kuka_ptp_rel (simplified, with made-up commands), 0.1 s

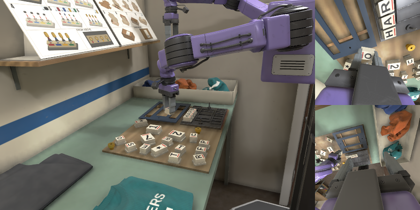R joints 126 28 59 66 -19 -114 67, 597 -215 399, 0 0 -100, 0 -100 0, 94. L joints 82 24 79 86 -70 -90 -27, 510 59 88, 0 0 -100, -88 47 0, 33. Torso joints 794. Base. Camera 118 952 452, 43 -84 -33, -90 -44 -5

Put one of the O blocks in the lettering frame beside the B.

L: PTP_REL {A1 -0.87, A2 -1.65, A3 0.93, A4 -0.25, A5 -0.42, A6 -1.19, A7 -9.94}
L: GRIP(23.8)
